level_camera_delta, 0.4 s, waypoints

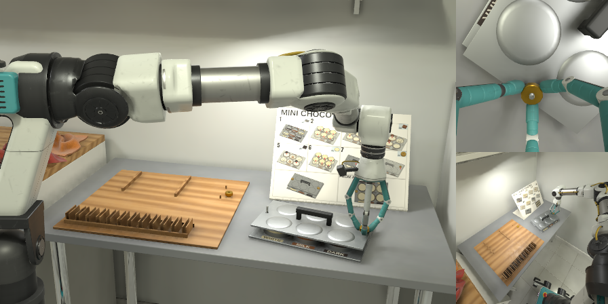R 367 616 1193, 0 100 0, 29 0 96, 20, tips 0 -16 198, 14 9 199, -14 8 199. Base. Camera 1421, 0 32 95, 100 -1 0

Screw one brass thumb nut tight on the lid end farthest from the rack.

R500499500500563500485t500515495i479490491m518487492
